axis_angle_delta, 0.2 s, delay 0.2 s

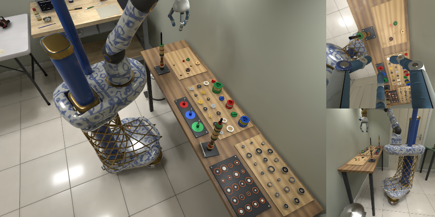R 460 -36 1151, 0 1 -100, 47 -88 -1, 48, tips 0 -32 147, 28 16 146, -27 16 147. Base. Camera -251 -774 1760, 37 46 -81, 77 -63 -1

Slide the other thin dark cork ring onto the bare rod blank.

position: -2.7 -9.9 0.7; rotation: -0.15 0.03 -0.99 1.7; gripper: 4.8; thumb: 0.0 0.0 0.0; index: 0.0 0.0 0.0; middle: 0.0 0.0 0.0
base: 0.0 0.0 0.0
